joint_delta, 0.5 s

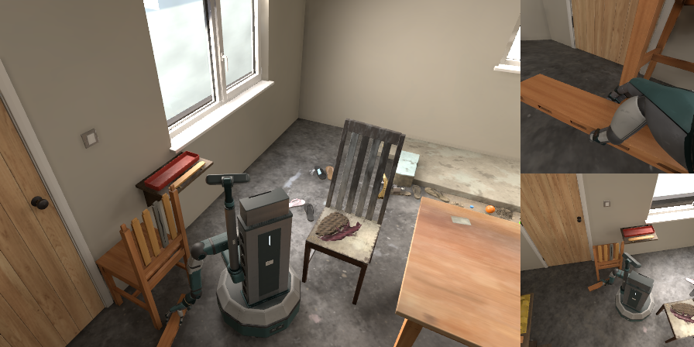R joints -92 83 93 -47 47, 6 574 131, -45 34 -82, 56 83 4, 63, tips 15 10 124, 21 88 126, 4 88 126. Torso joints 151. Base. Camera -1232 518 2070, 74 -32 -58, -40 -91 -1

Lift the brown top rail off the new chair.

R500641329544506485t505544488i499473497m500485497
